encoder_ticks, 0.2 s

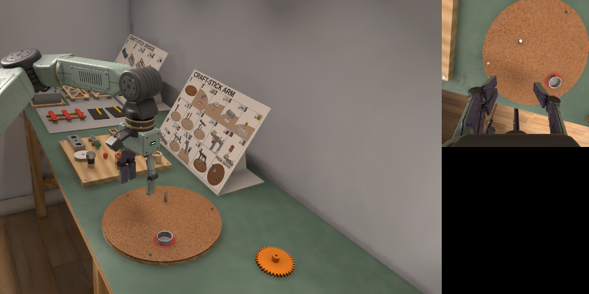R joints -48 100 72 129 71 96 95, 560 -116 93, 1 -1 -100, 2 -100 1, 70. Torso joints 607. Base. Camera 82 -665 560, 74 51 -44, 61 -78 13
1506,3191,2870,3513,2854,3142,3128,70,607,0,0,2048

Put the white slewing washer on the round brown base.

1414,3185,2850,3515,2846,3166,3139,70,607,0,0,2048
